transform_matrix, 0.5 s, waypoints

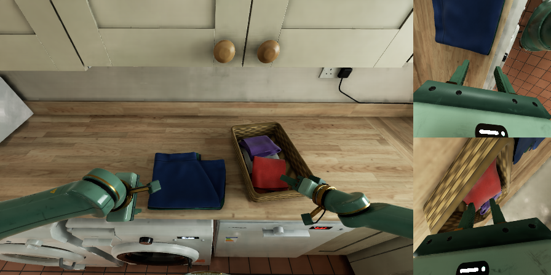R 421 -294 1028, 73 33 -60, 10 81 58, 33. L 327 205 1085, 37 0 -93, -93 0 -37, 57. Base. Head 0 46. Camera 99 0 1582, 70 0 -72, 0 -100 0
right matrix: -0.677 0.100 0.729 0.421 0.481 0.811 0.334 -0.294 -0.558 0.577 -0.597 1.028; gripper: 0.033
left matrix: 0.003 -0.928 0.373 0.327 -1.000 -0.003 0.002 0.205 0.000 -0.373 -0.928 1.085; gripper: 0.057
base: 0.000 0.000 0.000
head: 0.001 0.799

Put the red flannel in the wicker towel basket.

right matrix: -0.677 0.100 0.729 0.411 0.481 0.810 0.335 -0.300 -0.557 0.577 -0.597 1.039
